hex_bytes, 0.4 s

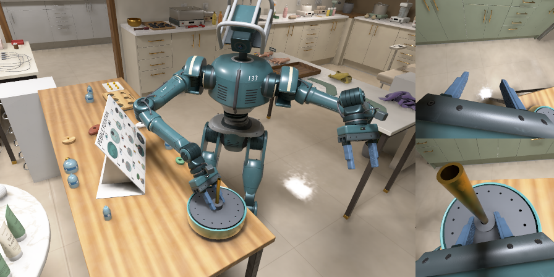R 69 740 706, 50 73 -46, -67 -1 -74, 41. L 499 499 657, 12 74 -66, -98 0 -18, 70. Base. Camera 820, 3 55 84, 100 -5 0

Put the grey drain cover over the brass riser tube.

7C080484D800800800B6A8008008008008008005CE800800800
